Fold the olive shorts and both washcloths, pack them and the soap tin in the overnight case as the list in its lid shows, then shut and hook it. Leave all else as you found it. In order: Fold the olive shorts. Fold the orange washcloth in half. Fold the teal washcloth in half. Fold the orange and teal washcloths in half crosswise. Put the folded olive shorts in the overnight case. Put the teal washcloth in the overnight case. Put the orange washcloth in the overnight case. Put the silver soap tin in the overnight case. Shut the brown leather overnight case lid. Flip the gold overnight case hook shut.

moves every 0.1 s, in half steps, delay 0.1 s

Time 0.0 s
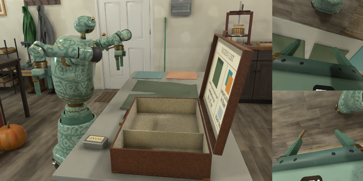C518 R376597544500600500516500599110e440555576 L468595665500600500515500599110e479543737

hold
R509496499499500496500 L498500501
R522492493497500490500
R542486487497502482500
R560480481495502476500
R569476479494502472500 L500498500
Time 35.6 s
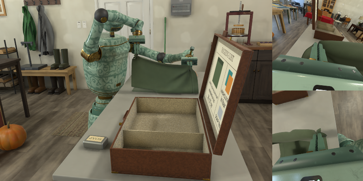C518 R499570652493588452401500515004e446505637 L588590634484513402401500516004e552595743

R497500482496500501500e504510482 L494510485491500501500
R497500492e503506490 L496504495496498501500
L499500498
hold
hold
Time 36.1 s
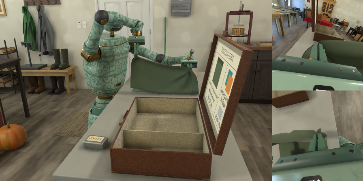C518 R499570649492587451401500515004e446506635 L588592631485509402401500515004e550597741

L498498501
hold
hold
R498498504
hold
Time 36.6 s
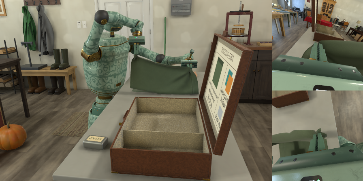C518 R499570650492587451401500515004e446506635 L588592631485509402401500515004e550597741

hold
hold
hold
hold
hold
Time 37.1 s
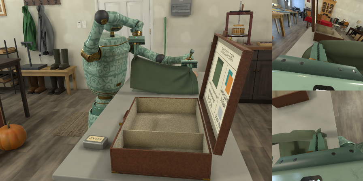C518 R499570650492587451401500515004e446506635 L588592631485509402401500515004e550597741

hold
hold
hold
hold
hold
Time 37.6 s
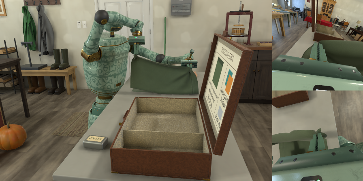C518 R499570650492587451401500515004e446506635 L588592631485509402401500515004e550597741

hold
hold
hold
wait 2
R500506510 L500502507
R502516523 L501508514
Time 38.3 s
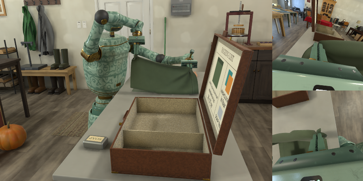C518 R499570650492587451401500515004e447506635 L588592631485509402401500515004e550597741

R504528539 L504514522
R505534548502502499500 L503516528
R507538550504502499500 L504518529
R507538550 L504520529
R505538551 L504520529
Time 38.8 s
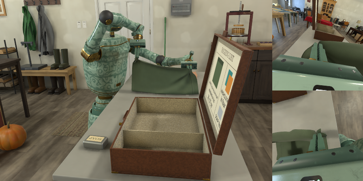C518 R501579661492587452401500516004e456508642 L589596638485509402401500515004e550602748

R505538551504498499500 L502520530
R504540549 L502520530
R504542546 L504522529
R506544545502502499500 L504520529
R505546544504500499500 L503522528
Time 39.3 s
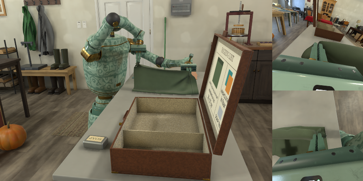C518 R502590674492588453401500516004e466512650 L590602646485509402401500515004e550606755

R504548539504500499500 L503524525502500499500
R504548539504500499500 L502526523
R503548542 L502526523503502500500
R503548542503500498500 L503528525504500499500
R505548541e538544514 L505528524504500499500
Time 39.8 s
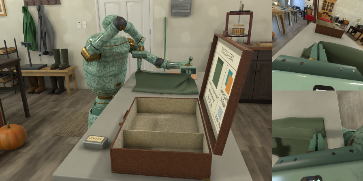C518 R504604686493589456401500516004e475520658 L591610653484511402401500516004e549609760

R505546541504500499500e538550512 L504526522
R504542536e529540516 L503524520503500500500
R502536533e525538514 L501520519
R500526527502500499500e522536506 L501514514502500499500
R500518517e516528501 L501510509
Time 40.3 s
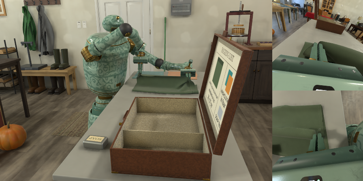C518 R505616695493590457401500516004e483532662 L592616658484513402401500516004e549611763

R499510508 L501504504
hold
L500498500
hold
hold
R499504506503500500500 L501504502504498499500
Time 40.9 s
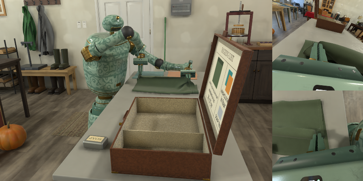C518 R506618697494590458401500516004e484533662 L592618659484514402401500516004e549611764

R501514514e510522493 L500512507509498499500
R501524522504500499500e517538500 L502520513513500498500
R501530529507500500500e518542504 L506526518518500497500
R502532533507500500500e518548504 L506528518520500497500
R502532533507500500500e518554501 L504528519519498496500
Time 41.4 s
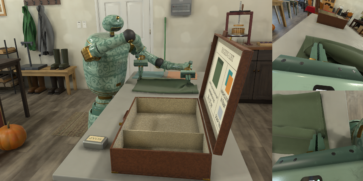C518 R506624702494592461401500516004e488543663 L593623662484525404401500516005e550609766

R501532532507500500500e516552501 L504528519519498496500
R501532532507500500500e515554507 L504528519518500497500
R502530530507500500500e513560501 L506524518516500498500
R500526527506500498500e511568495 L506522515516498498500
R498518521504498499500e507562492 L505516511513498498500
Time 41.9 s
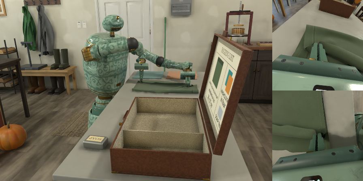C518 R508632710495594466401500516004e492559663 L593631667485540410401500517005e552607769

R498512514e504546495 L504512509509498499500
R499506508503500500500
hold
R497502502
hold
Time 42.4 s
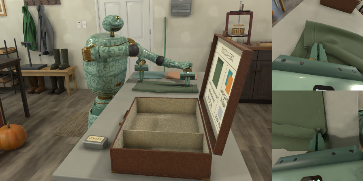C518 R508635712496594467401501516004e493564663 L593632668485544412401500517005e552606770

R496502501502500503540 L506506501503498498540
R496500501502500503540 L506500501503498498540
R498496501501500502540 L502494499502498499540
R500496500500500500520 L497492500500498500516
R500496500 L497494502500500500500
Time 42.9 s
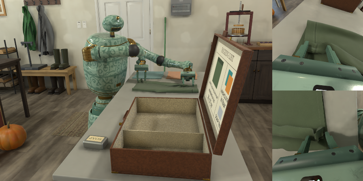C518 R508635713495595468401500516060e493564663 L594631669486545412401500516060e552605770

R500494503503500500500 L501494512
R499490506506500498500 L502490523503500500500
R500486510510500497500 L502482536507500500500
R502480513513500498500 L502476543509500499500
R503476510513500498500 L502474543515500497500
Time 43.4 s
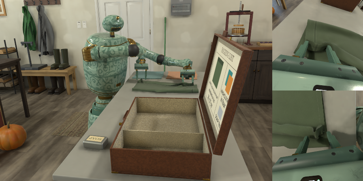C518 R508632715496597475401500516060e492564660 L595628676487549414401500515060e554603777

R500474507513500498500 L498474538520500497500
R501474502513500498500 L495472534525502497500
R503472498512500499500 L492470530526502496500
R502470493512500499500 L493470528526500496500
R500468490510500497500 L493470528526500496500
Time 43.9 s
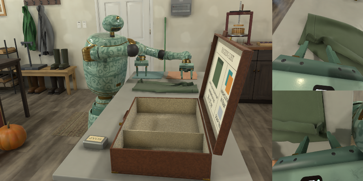C518 R509624715498599486401500516060e491562653 L593621685489568427401500515060e557592783

R501466484509500499500 L493468528526500496500
R503464483509500499500e489494468 L494468529526500496500
R501464482509500499500 L492468530529500496500
R500464483509500499500 L491468529528500497500
R501468484507500500500 L492472523525502497500
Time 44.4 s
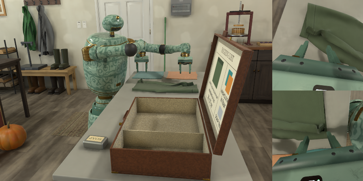C518 R509614710500600495401500516060e488560644 L591613693492584447401500515060e559580783

R502472486507500500500 L495474521522502496500
R502478489 L495480516516500498500
R500486493504500499500 L495486511510500497500
R500492497 L498492507
hold
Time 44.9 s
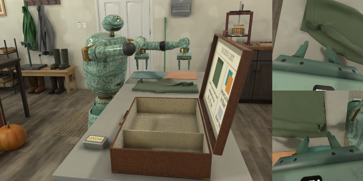C518 R510610708500600500401500516060e486558640 L591609697494590458401500515060e560574782

hold
hold
R498508494500504500540 L487506489506504498540
R498516487500508500540 L475514479512508496540
R497524480500514500540 L461524464518512494524
R498530474500518500516 L453528455522514493500
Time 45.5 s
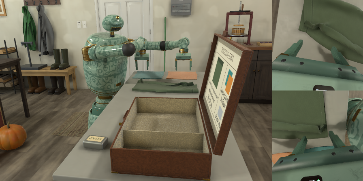C518 R510612706500600500402500520099e485560637 L587611693494593464402501519100e561573776

R499536471500520500500 L447530452525516494500
R499536471500520500500e490528475 L447530452526518491500
R497536472500518500500 L449530453526518491500
R497538475500518500500 L451530454524516492500
R497540480500514500500 L451536454522516493500
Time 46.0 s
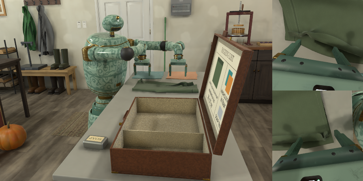C518 R510622698500600500407500537105e482567631 L574620680497599488406501535105e560571756

R498544484500508500500 L455540456520514493500
R497542490 L463544463514508495500
R495538494 L469544468
R495530496 L479538478
R498520497 L488528487
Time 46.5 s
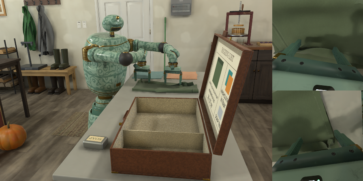C518 R509633695500600500409500542105e480574628 L564632670500600501409499542105e556574741

R500510500 L492514493e496518495
hold
hold
hold
hold
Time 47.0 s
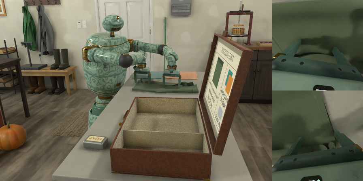C518 R509636694500600500409500542105e480575628 L563634668500600500409500542105e555576740

R498502501 L500502500
R498506501 L500506500
hold
R500502500
hold
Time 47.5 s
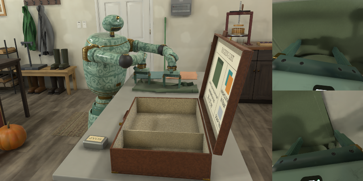C518 R509637694500600500409500542105e480576628 L563635668500600500409500542105e555577740

L498500501
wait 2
R498502501 L498502501
R498504501 L498504501
L500502500
hold
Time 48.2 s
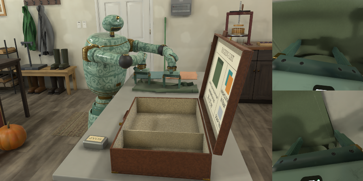C518 R509637694500600500409500542105e480577628 L563636668500600500409500542105e555577740

hold
R500502500 L498502501
R500504500 L498504501
hold
hold
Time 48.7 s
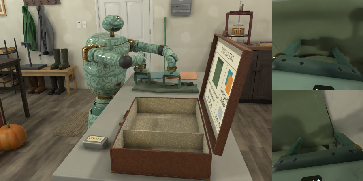C518 R509638694500600500409500542105e480577628 L563637668500600500409500542105e555578740

hold
R498504501 L500504500
R498506501 L500506500
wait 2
R499504498
R499506498
R500506500
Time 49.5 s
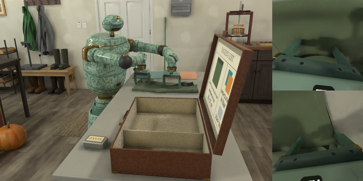C518 R509639694500600500409500542105e480578628 L563637668500600500409500542105e555578740

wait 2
R501498502 L498496501
R505490504e504500505 L500490503
R508492507 L503492508
R508496514 L505494514
R510498520502500499500 L508496521
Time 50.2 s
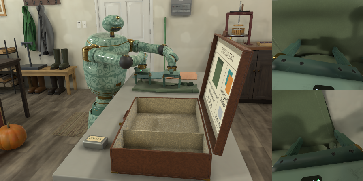C518 R511638696500600500409500542105e481578630 L563636670500600500409500542105e556577742

R512498526 L512498526
R511498529502500499500 L513498528
R514498529502500499500 L513498528
R514498529503500498500 L513498528
R512498531 L513498528
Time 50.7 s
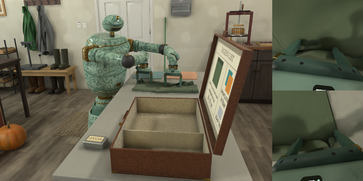C518 R514637703501600502409500542105e485578636 L567635677500600500409500542105e558577749

R513498528 L511498529
R513498528502500499500 L512500531
R511500529 L513500528
R511500529503500498500 L513498528
R514498529 L513498528
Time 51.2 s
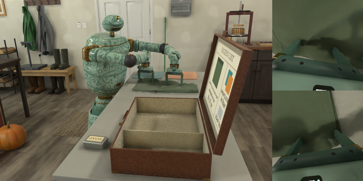C518 R518637711502600504409500542106e487579643 L570635685500600500409500542105e560576756

R514498529 L511498529
R511496529503500498500 L511496529
R511494529505500496500 L513494528
R511492529508500497500e503514518 L513494528
R511492532508500497500 L513494528
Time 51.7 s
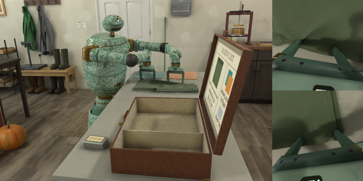C518 R521636719503600507409500542106e489580650 L574634692500600500409500542105e561575763

R510492530506502495500 L512492526
R510490527506500495500 L512490526
R508484524508500497500 L509486523
R506478518 L508482521
R503474510503500498500 L506476518
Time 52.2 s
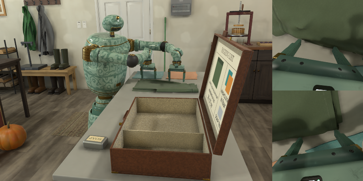C518 R524633726506599513409500542105e490580653 L577631699500600500409500542105e561573769

R501472509 L505472516
R502470506502500499500 L505472514
R502470506502500499500 L505474514
R502472506 L504476512
R499476506502500499500 L503478510
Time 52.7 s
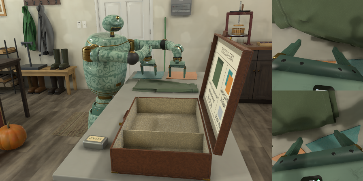C518 R525625728507599514409500542105e491575654 L579624703500600500409500542105e561569773

R500482503 L501482509
R500486503502500499500 L502488506
L501494504
hold
hold
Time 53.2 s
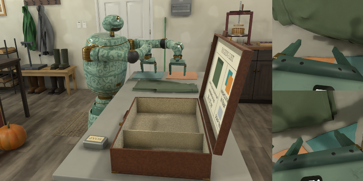C518 R525622728508598515409500542105e491573654 L579622704500600500409500542105e561568774

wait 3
R498500497 B500501501
R498500494 B499502502
R499498491500502500500 B499503503
R496498488 B499503504
R496500481500502500500 B498504505
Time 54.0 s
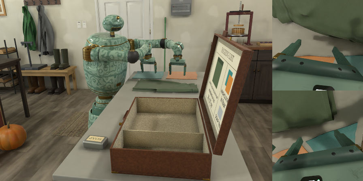C518 R525622728508598516409500542105e492573654 L580622707500600500409500541105e561568777

R495500476500504500500 B498506507
R493498478 B498507508
R494498472500504500500 B497508509
R492500466500504500500 B497509511
R491500464498504501500 B497509512
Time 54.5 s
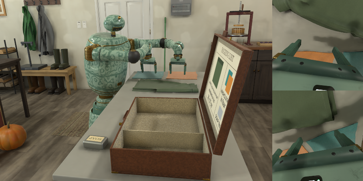C518 R525622728508598516409501542105e493573652 L581622716500600500408500538105e561568785

R492500461498506501500 B496510512
R490498460500506500500e486506461 B496511513
R488498457500506500500 B496512514
R489500454498506501500 B495513515
R489500451498506501500 B495514516
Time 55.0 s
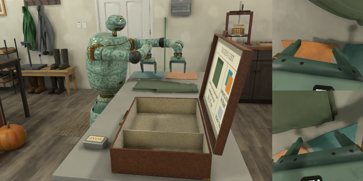C518 R525622727508598516410500543105e496573651 L584622730500600500406500534105e560568798

R488498449500506500500 B495514517
R488500447501506502500 B495514518
R487500445501508502500 B495514518
R487500445498508501500 B494515518
R486498443497508500500e471502454 B494516519
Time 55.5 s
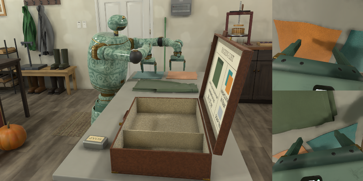C518 R525622727508598516410500543105e497573650 L586622749500600500404500527105e557568815

R486498443500508500500 B494516519
R486500441500508500500 B494516519
R486500441498508501500 B494516519
R486500441498508501500 B494516519
R488500442498506501500 B494516519
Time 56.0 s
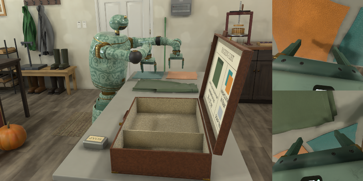C518 R525622727508598516410500543105e496574651 L587622770500600500402500520105e553568834

R486500441500506500500 B495516519
R486498443500508500500 B495515519
R488500442498508501500 B494515519
R487498445498508501500 B494515518
R487498448500508500500 B495515518
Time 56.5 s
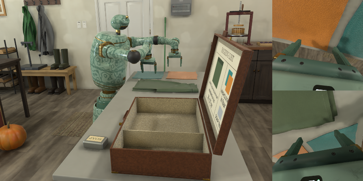C518 R525622727508598516410500543105e493573652 L586622790500600500401500513105e548568851

R488500447500506500500 B495514517
R489500448498506501500e458508466 B495514516
R487500452498506501500 B495513516
R488500457500506500500 B495512515
R491500457500506500500 B496512514
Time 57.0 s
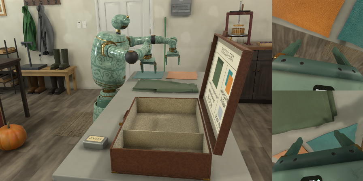C518 R524622727507598516410500543105e489575653 L584622807500600500400500507105e542568866

R490500460500506500500 B496511513
R491500464500506500500 B496510512
R492498466 B497509511
R493498470498504501500 B498508510
R493500473498504501500 B498508509
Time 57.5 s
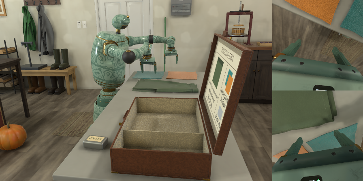C518 R525622727507598516410500543105e485574656 L582622819500600500400500502105e538568877

R493498478 B497507508
R495498479500502500500 B498506507
R497500485 B498507507
R502502496500502500500 B498506506
R506502501
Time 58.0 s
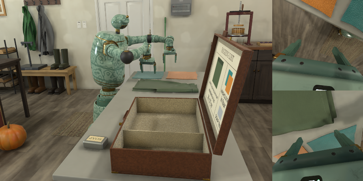C518 R523622726508598516410500543105e483574657 L580621825500600501400500500105e535568882

B500502502
R507502502498500501500
hold
hold
hold
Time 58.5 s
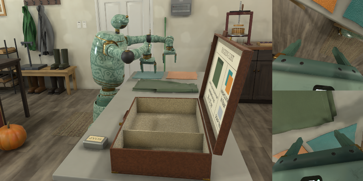C518 R524621727507598516410500543105e485574659 L580621827500600500400500500105e535568883

R507502502500500500460 L504504499500500500460
R522502506500498500460 L509504491498502501460
R541504509498494501460 L513504478497502500460
R568506512498492501481 L520506463496504501481
R588506515500490500500 L525508452496506501500
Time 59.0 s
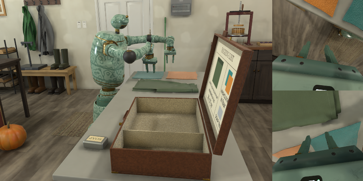C518 R533622728506599515408500539046e491574662 L583622822500600498400500502046e537569879

R595506518500490500500 L528508447496506501500
R596506516499490498500 L528506447493506500500
R596506516499488498500 L528506447493506500500
R595506518497488500500 L527508446494506499500
R596506516497490500500 L527508446494506499500
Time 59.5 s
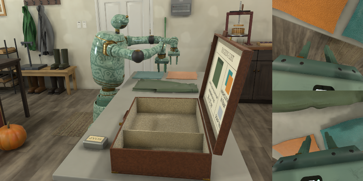C518 R557623732504599515404499529046e506576676 L590623807499600493400499507046e542570865

R598506515499490498500 L528506447493508500500
R596506516499490498500 L528506447493508500500
R596506516499490498500 L527506448494506499500
R589504517499490498500 L525506452494504499500
R577506513498492497500 L522506459496504501500
